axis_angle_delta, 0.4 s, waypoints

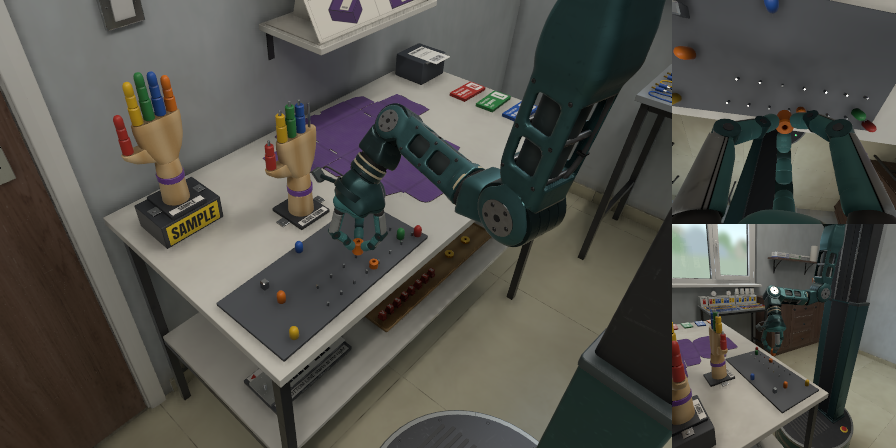R 384 25 96, 0 0 -100, -27 -96 0, 15, tips 0 -15 151, 15 9 151, -13 7 151. Base. Camera -147 542 790, 57 -49 -66, -66 -75 -1

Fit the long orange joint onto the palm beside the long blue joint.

position: 9.2 -2.9 11.6; rotation: 0.00 -0.01 -1.00 17.9; gripper: 0.0; thumb: 0.0 1.0 -0.5; index: -1.4 -0.9 -0.8; middle: 1.4 -0.8 -0.8
base: 0.0 0.0 0.0
